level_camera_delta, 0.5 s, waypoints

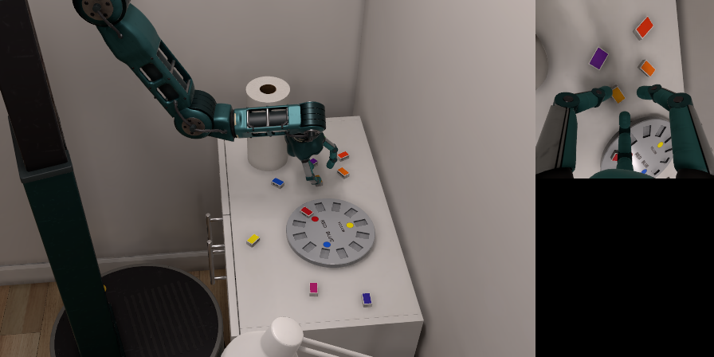R 134 1207 1307, 36 93 11, 70 -19 -68, 42, tips 0 -30 152, 25 15 152, -25 15 152. Base. Camera 1255, 0 69 73, 100 0 0

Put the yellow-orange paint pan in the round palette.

R509527504500501500501t500500500i500500500m501500500 B500500500
